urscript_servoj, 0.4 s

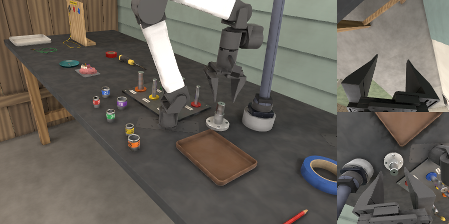R joints 112 -22 126 77 92 -78, 45 -134 104, 4 -1 -100, 17 -98 2, 56. L joints 0 26 76 79 90 4, 397 295 106, -3 0 -100, -7 100 0, 75. Camera 726 -277 424, -87 -3 -49, -7 100 6
servoj([1.9585, -0.3788, 2.2047, 1.3411, 1.6042, -1.3576]) # right
rq_move(65) # right
servoj([0.0039, 0.4541, 1.3303, 1.3866, 1.5698, 0.0768]) # left
rq_move(0) # left

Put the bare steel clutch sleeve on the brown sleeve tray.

servoj([2.0090, -0.3731, 2.3646, 1.1604, 1.5841, -1.2992]) # right
